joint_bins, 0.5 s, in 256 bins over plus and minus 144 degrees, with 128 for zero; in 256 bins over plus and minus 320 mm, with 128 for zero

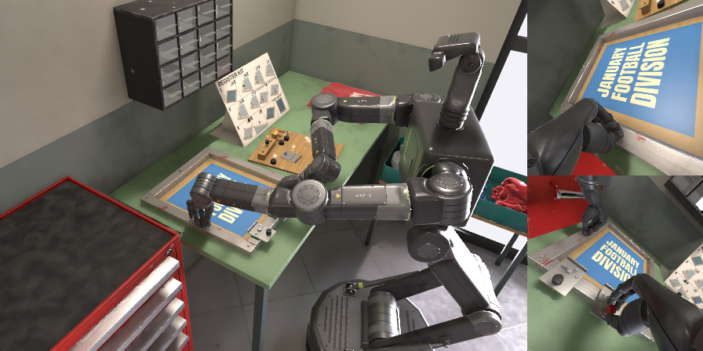R joints 82 9 -97 107 43 -102 116, 419 22 76, 2 0 -100, 95 -32 2, 9, tips 15 33 124, 24 58 126, 7 57 125, -10 43 56, -22 42 51. L joints 78 6 -67 18 88 -65 -55, 663 131 40, -7 15 -99, -50 85 16, 0, tips 13 -47 122, 21 -44 123, 5 -49 123, -12 -51 122, -28 -88 110. Torso joints 287. Base. Camera 343 1019 975, 12 -78 -61, -98 -19 5

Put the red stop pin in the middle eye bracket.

127 128 127 127 127 129 128 0 128 128 128 128 128 128 128 128 128 128 128 128 128 128 128 128 128 128 128 128 128 128 2 128 128 128 128 128 128 128 128 128 128 128 128 128 128 128 128 128 128 128
